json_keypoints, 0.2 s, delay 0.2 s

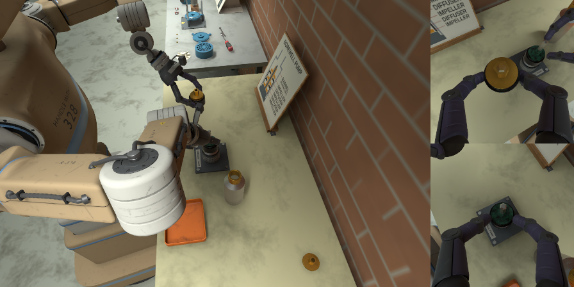R 443 -109 829, 41 44 -80, 73 -68 1, 34, tips 0 -26 146, 0 25 146. L 451 34 874, 52 -42 -74, -62 -78 1, 46, tips 0 31 145, 0 -32 146. Base. Camera 330 -599 1443, 17 59 -79, 95 -31 -3
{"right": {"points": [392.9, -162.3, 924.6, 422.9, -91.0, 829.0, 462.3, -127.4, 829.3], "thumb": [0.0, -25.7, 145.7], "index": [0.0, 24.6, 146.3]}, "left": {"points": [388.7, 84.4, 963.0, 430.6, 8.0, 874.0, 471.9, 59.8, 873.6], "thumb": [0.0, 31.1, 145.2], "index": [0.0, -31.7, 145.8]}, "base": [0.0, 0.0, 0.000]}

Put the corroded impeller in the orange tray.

{"right": {"points": [404.5, -151.0, 903.3, 433.7, -78.9, 807.9, 474.1, -116.1, 808.0], "thumb": [0.0, -25.9, 145.5], "index": [0.0, 25.5, 146.5]}, "left": {"points": [388.8, 83.9, 963.5, 435.2, 13.8, 874.1, 467.3, 54.1, 874.0], "thumb": [0.0, -4.3, 130.5], "index": [0.0, 17.6, 120.9]}, "base": [0.0, 0.0, 0.001]}
